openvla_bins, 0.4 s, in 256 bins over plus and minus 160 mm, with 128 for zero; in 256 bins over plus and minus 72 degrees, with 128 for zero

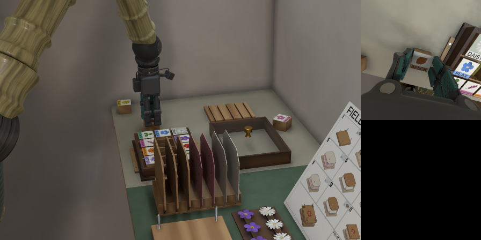R -92 -10 1835, 3 90 43, 22 41 -89, 51. Base. Camera 832, -4 -90 -43

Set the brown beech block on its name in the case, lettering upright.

128 130 129 128 128 128 115 128 128 128
